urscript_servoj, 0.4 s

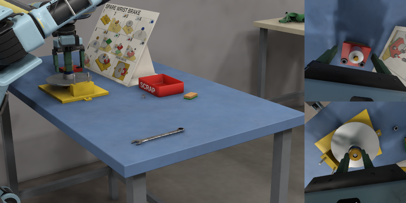R joints 144 3 -107 108 -69 69 113, 368 51 89, 0 1 -100, 27 96 1, 36. L joints 115 58 -90 114 86 -88 -34, 469 281 26, 0 1 -100, 100 0 0, 103. Torso joints 382. Base. Camera -326 -1636 533, 50 81 -31, 84 -54 -2
servoj([2.5103, 0.0583, -1.8617, 1.8820, -1.2120, 1.2020, 1.9637]) # right
rq_move(171) # right
servoj([2.0073, 1.0053, -1.5774, 1.9843, 1.5038, -1.5341, -0.5862]) # left
rq_move(17) # left
set_torso([0.382])
set_base([0.000, 0.000, 0.0000])

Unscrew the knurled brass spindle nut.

servoj([2.4095, 0.0856, -1.7715, 1.8834, -1.2968, 1.3036, 1.1084]) # right
rq_move(194) # right
servoj([2.1009, 1.0010, -1.4952, 1.9813, 1.6150, -1.6625, -0.5846]) # left
set_base([0.000, 0.000, -0.0001])
